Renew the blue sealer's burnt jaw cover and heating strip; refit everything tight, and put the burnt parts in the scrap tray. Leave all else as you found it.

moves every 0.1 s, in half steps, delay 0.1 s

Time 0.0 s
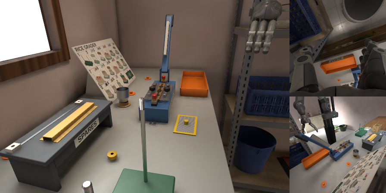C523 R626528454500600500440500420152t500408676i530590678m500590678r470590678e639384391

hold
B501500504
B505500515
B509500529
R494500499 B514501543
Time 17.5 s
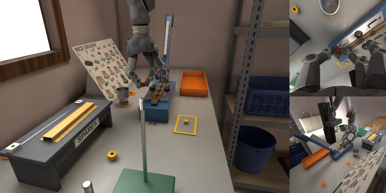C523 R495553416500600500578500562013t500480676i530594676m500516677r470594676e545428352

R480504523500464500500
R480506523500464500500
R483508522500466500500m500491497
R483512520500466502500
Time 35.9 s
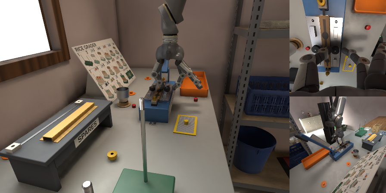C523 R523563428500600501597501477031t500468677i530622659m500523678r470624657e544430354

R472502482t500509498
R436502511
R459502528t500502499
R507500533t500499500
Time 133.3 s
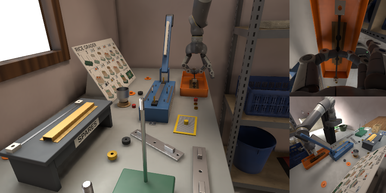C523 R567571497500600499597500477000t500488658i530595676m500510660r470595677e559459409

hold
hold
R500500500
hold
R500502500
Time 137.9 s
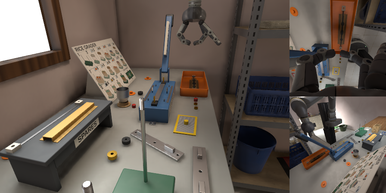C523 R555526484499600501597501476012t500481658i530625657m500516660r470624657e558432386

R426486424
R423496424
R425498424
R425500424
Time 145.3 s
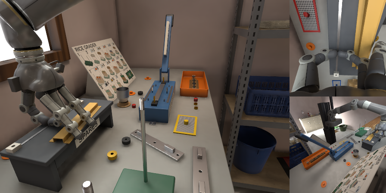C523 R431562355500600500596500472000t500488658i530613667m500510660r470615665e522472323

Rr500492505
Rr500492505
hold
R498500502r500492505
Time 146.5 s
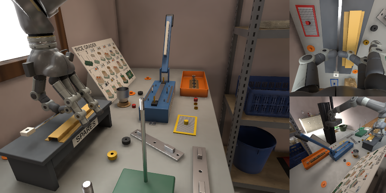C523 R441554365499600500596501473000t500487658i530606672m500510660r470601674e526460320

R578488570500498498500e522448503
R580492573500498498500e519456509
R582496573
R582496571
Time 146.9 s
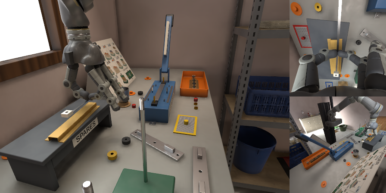C523 R459552381499600500597501474000t500487658i530606672m500510660r470601674e531449322

R580496571
R580498573500498498500
R580500573
R582502573
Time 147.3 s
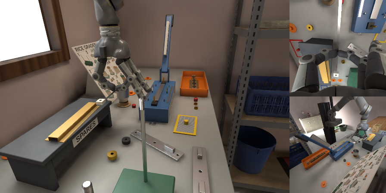C523 R477552397500600500597500475000t500487658i530606672m500510660r470601674e535441328

R582502573
R580502573
R580504571
R580508571500498500500
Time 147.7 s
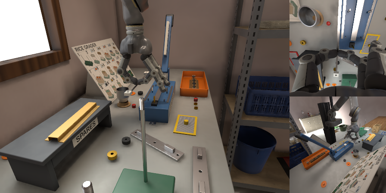C523 R495553413500600500597500475000t500487658i530606672m500510660r470601674e537436337

R578512570
R569516563
R559522551
R536528530
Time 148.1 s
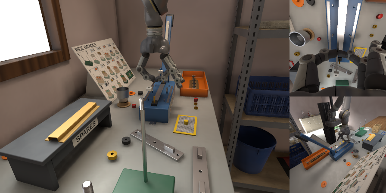C523 R511557427499600499597500476000t500487658i530606672m500510660r470601674e539435348

R512530512
R502518502
hold
hold
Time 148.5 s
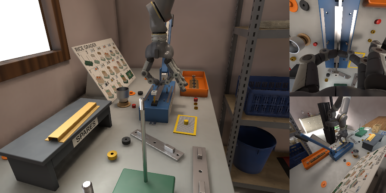C523 R512561429500600499597500476000t500487658i530606672m500510660r470601674e538437350

R500500500
hold
hold
hold
R498502500502498500500
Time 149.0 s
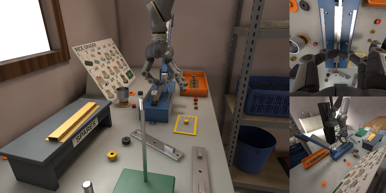C523 R513561429500600500597500476000t500487658i530606672m500510660r470601674e538437350

R496506499
R498514500
R500518500
R500520500
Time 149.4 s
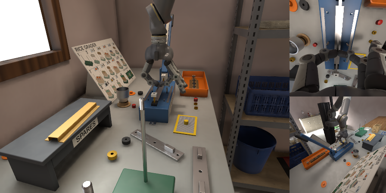C523 R512564429500600500597500477000t500487658i530606672m500510660r470601674e537439350

R500520500
R500518500
R500516500
R500514500
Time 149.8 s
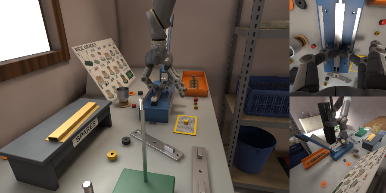C523 R512568429500600500597500477000t500487658i530606672m500510660r470601674e535441351

R500510500
R500506500
hold
hold
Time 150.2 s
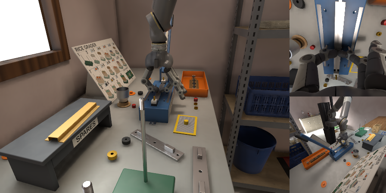C523 R512569429500600500597500477000t500487658i530606672m500510660r470601674e535442352

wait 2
Rt500503498i500501499m500494497
Rt500500499i500501500m500499500
R500498500t500498500i500501500m500502500
Rt500497500m500503500
Rt500494500i500504497m500507500r500504497
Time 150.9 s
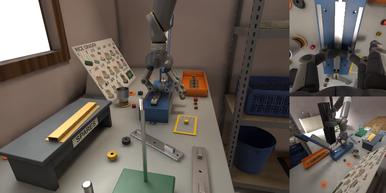C523 R512569429500600500597500477000t500487658i530606671m500510660r470601674e535442352

Rt500487500i500508494m500514500r500513491
Rt500484501i500510493m500517500r500515490
Ri500517487m500513500r500516489
Ri500514489r500512491
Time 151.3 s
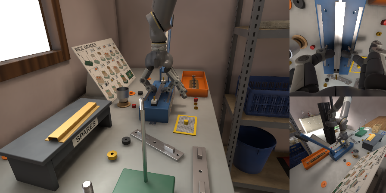C523 R512569429500600500597500477027t500474658i530611668m500525660r470613666e535442352

Rr500508493
Rt500499499i500505496r500505496
Rt500499500i500504496
hold
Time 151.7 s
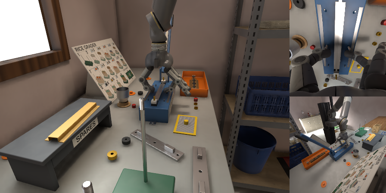C523 R512569429500600500597500477037t500469658i530622660m500529660r470623658e535442352

Ri500502498
hold
R500498500
R500494500
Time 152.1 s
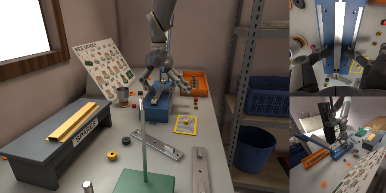C523 R512569429500600500597500477037t500468658i530625657m500529660r470624657e535441352

R500490500
R502486500
R502478500
R502472500
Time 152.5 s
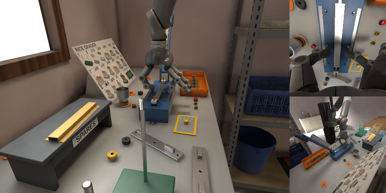C523 R512566429500600500597500477037t500468658i530625657m500529660r470624657e536440351

R508466499
R526470500502496498500
R552480502505492497500
R576490503507490495500
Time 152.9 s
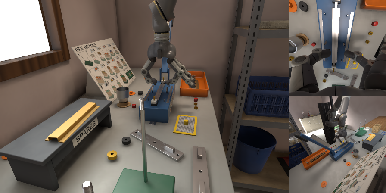C523 R518560429501600502598500480037t500468658i530625657m500529660r470624657e540434349

R590494506509488495500
R598500505511486494500
R601508503513486494500
R593526502513486494500
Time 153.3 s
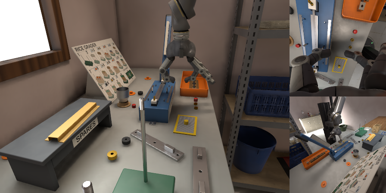C523 R540560430503599511600498490037t500468658i530625657m500529660r470624657e547426348

R581548502513486494500
R560566503511488496500
R538574502509490497500
R520566501507494497500
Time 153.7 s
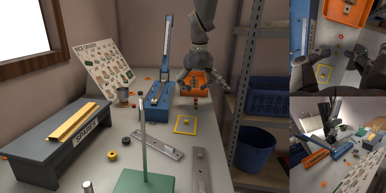C523 R553573431504598519600495500037t500468658i530625657m500529660r470624657e548427358

R508548499504498499500
R500526498
R498508500
hold
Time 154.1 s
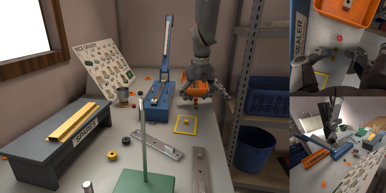C523 R554580431505598521600495501037t500468658i530625657m500529660r470624657e547430363

hold
R500500500
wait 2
R500516500t500509500m500492500
R500530500t500513500m500488500
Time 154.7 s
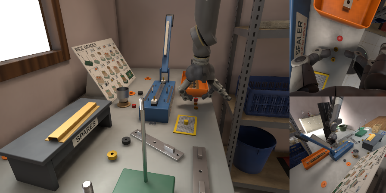C523 R554581431505598521600495501035t500470658i530625657m500528660r470624657e547430364

R500528500m500488500
R500520500t500509500m500489500
Rt500507500m500495500
R500502500t500496499m500499499
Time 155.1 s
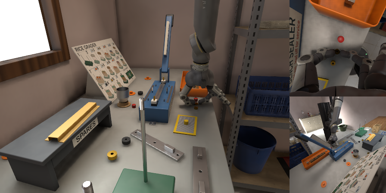C523 R554586431505598521600495501010t500482659i530625657m500515660r470624657e547432368

Rt500497498i500496504m500496498r500498502
Ri500493506m500495497r500494505
Rt500502498i500493506m500494498r500491507
Ri500492506r500492507
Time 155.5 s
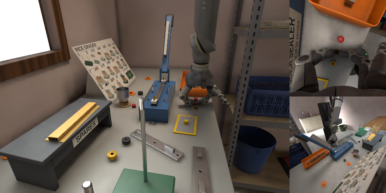C523 R554586431505598521600495501009t500479657i530619662m500512658r470619662e547432368

Ri500492506r500492506
Ri500492506r500492505
Rt500503500i500492505m500497499r500494504
Ri500493504r500494504
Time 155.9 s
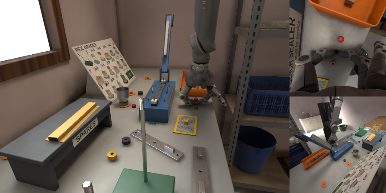C523 R554586431505598521600495501008t500480657i530610668m500511659r470609669e547432368

R500498500i500495503m500496499r500493504
R500484500i500494503r500495503
R500466502
R495440503500498500500t500503499i500495502m500495498r500497501
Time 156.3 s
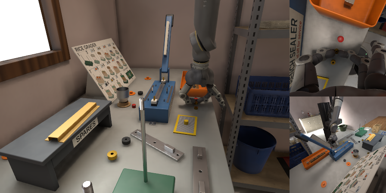C523 R554583431505598521600495501007t500480658i530603672m500511659r470604672e547432367

R491420507t500502499i500499500m500497499r500499500
R481408515t500503499i500502499m500496499r500501499
R471408528m500495498
R457422542t500504498i500501500r500501500
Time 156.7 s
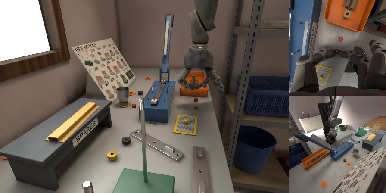C523 R550563434504598521600495502007t500480658i530603672m500511660r470603672e549424351

R443440556i500499501m500494497r500498501
R431464567i500498501
R425484570i500498501r500497501
R424498572t500504499m500495498r500499500
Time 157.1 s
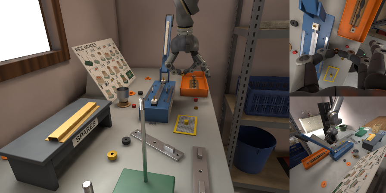C523 R536554448505598521600495501007t500480658i530601673m500511660r470601673e543431353

R425504570t500503499i500502499r500502499
R436510559i500503498m500495497r500504498
R453514545t500504498i500502499r500503499
R474520524r500501500
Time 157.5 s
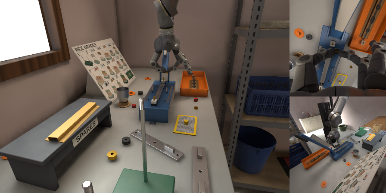C523 R523556460506598520600494501007t500480659i530603672m500511660r470603672e538440360

R491524509
R498516502t500503498i500501500r500500499
Ri500503498m500496498r500503498
Ri500504497r500505497
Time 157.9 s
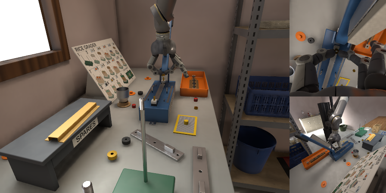C523 R521559462505598521600495501007t500480659i530605672m500511660r470604672e536445363

Ri500504497r500505497
Ri500504498r500504498
hold
hold
R500502498500498500500
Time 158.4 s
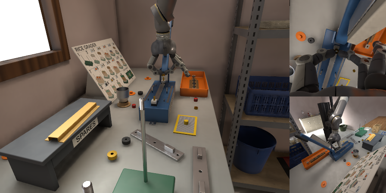C523 R521559462505598521600495502007t500480658i530610668m500511660r470610668e536444363

R500506498
R502512498
R502518500
R500518500
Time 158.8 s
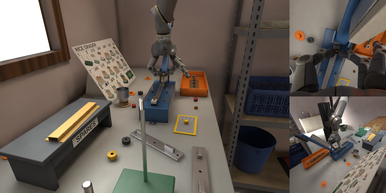C523 R521562462505598521600495502007t500480658i530610669m500511660r470610668e535445364

R500516500
R500514500
R500512500
R500508500
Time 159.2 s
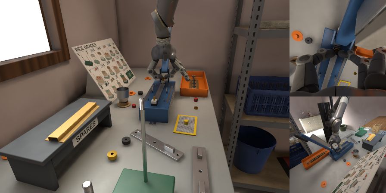C523 R521565462505598521600495502007t500480658i530610669m500511660r470610668e534447364

hold
hold
hold
hold
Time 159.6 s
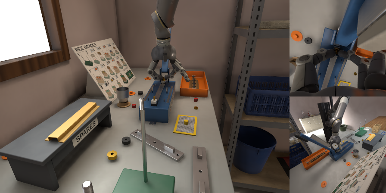C523 R521565462504598521600495502007t500481658i530610669m500511660r470610668e534447364

Rt500501500m500498499
R500500500t500500501m500499500
Rt500498500m500502500
Rt500497500m500503500
Rt500495500m500505500
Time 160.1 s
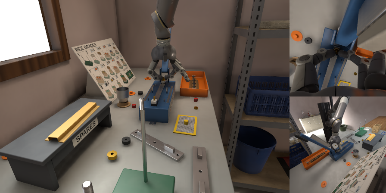C523 R521565462504598521600495502009t500480658i530610669m500512660r470610668e534447364

Rt500489500i500507495m500513500r500507495
Rt500489500i500511492m500515500r500510492
Rt500493500i500512491r500511491
Ri500508493r500508493
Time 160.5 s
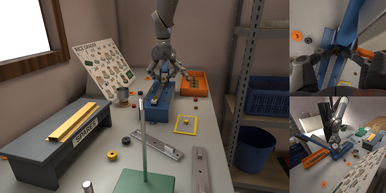C523 R521565462504598521600495502031t500470658i530617663m500525660r470617663e534447364

Rt500499500i500505496r500506496
hold
Ri500502498r500502499
hold
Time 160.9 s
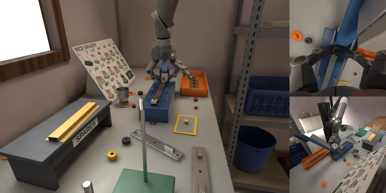C523 R521565462504598521600495502037t500468658i530624657m500529660r470624657e534447364

R500498500
R500496500
R500492500
R500484500
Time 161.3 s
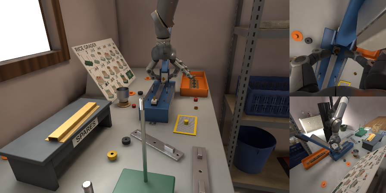C523 R521565462504598521600495502037t500468658i530624657m500529660r470625657e535447364

R500472500
R508468489
R522474473498498500500
R538482451494492501500
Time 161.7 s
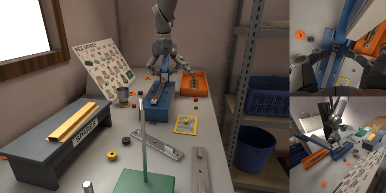C523 R523559459504598521600495503037t500468658i530624657m500529660r470625657e537442361

R553488433491490503500
R562494424490488500500
R563498418488486500500
R563504418488486500500
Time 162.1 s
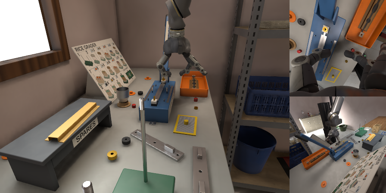C523 R536557443501599514599497513037t500468658i530624657m500529660r470625657e547428356

R563514420488486500500
R558532426486486500500
R550552435486486498500
R540568451488488498500
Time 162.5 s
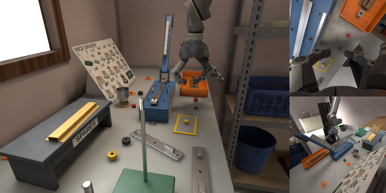C523 R547562428499600506597499523037t500468658i530624657m500529660r470625657e554421356

R525578467490490499500
R515570484494494499500
R505550495
R500526498
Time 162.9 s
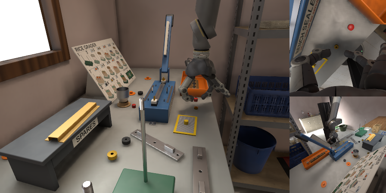C523 R552579422500600500596500529037t500468658i530624657m500529660r470625657e551427367

R500510500
hold
hold
hold
hold
